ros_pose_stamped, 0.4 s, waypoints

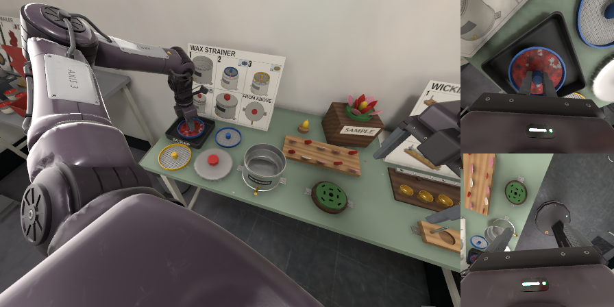R 414 -82 317, -1 0 -100, -64 -77 0, 110. L 438 552 39, -1 0 -100, -33 -95 0, 21. Camera 112 51 581, 47 39 -79, 64 -77 0
right_pose: {position: {x: 0.4137, y: -0.0819, z: 0.3173}, orientation: {x: 0.940, y: -0.340, z: -0.003, w: 0.001}}
right_gripper: {position: 0.1100}
left_pose: {position: {x: 0.4380, y: 0.5518, z: 0.0386}, orientation: {x: 0.986, y: -0.165, z: -0.003, w: 0.001}}
left_gripper: {position: 0.0209}

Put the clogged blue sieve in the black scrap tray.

right_pose: {position: {x: 0.4137, y: -0.0818, z: 0.3173}, orientation: {x: 0.940, y: -0.340, z: -0.003, w: 0.001}}
left_pose: {position: {x: 0.4376, y: 0.5519, z: 0.0210}, orientation: {x: 0.986, y: -0.165, z: 0.000, w: -0.002}}
left_gripper: {position: 0.0339}
